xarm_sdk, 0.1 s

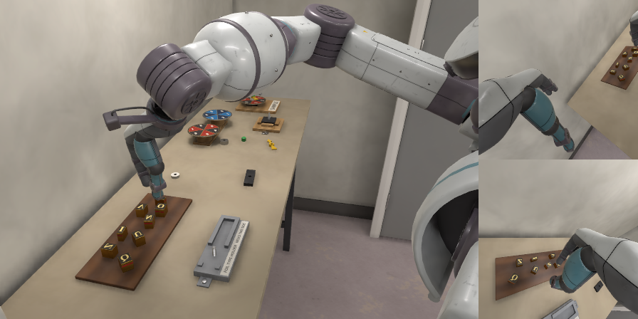R 667 281 153, -1 -1 -100, 96 -29 -1, 19, tips 22 30 153, 23 83 154, 9 54 93. L 542 649 266, 0 0 -100, -100 0 0, 119, tips 21 14 152, 30 -130 154, 6 -130 154. Camera 152 637 519, 56 -68 -46, -77 -63 -1
right.set_servo_cartesian([667.0, 281.3, 153.3, -179.4, 0.7, 73.0])
right.set_gripper_position(134)
right.move_thumb(21.6, 29.6, 153.1)
right.move_index(22.9, 83.3, 154.5)
right.move_middle(8.8, 54.3, 92.9)
left.set_servo_cartesian([542.0, 649.0, 265.6, 179.9, 0.1, -90.0])
left.set_gripper_position(850)
left.move_thumb(21.4, 13.5, 151.9)
left.move_index(29.9, -129.6, 153.6)
left.move_middle(5.8, -130.1, 154.5)

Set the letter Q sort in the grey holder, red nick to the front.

right.set_servo_cartesian([663.9, 331.9, 121.3, -179.6, 0.0, 71.0])
right.set_gripper_position(79)
right.move_thumb(20.6, 29.6, 153.1)
right.move_index(22.9, 84.3, 154.5)
right.move_middle(7.8, 54.3, 92.9)
left.set_servo_cartesian([541.3, 649.1, 265.9, 180.0, 0.0, -90.0])
